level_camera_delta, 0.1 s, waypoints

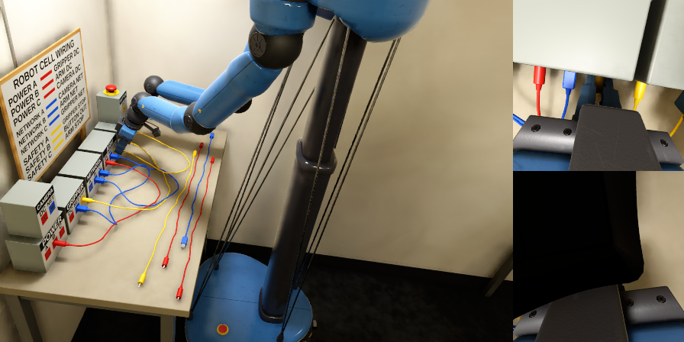R -377 832 1333, -41 91 2, 5 0 100, 12. L -384 832 1191, -41 91 2, 5 0 100, 12. Base. Camera 1711, 9 58 81, 99 -15 0

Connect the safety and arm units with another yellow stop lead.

R500500500499500500510 L502500499500500500510 B500500500
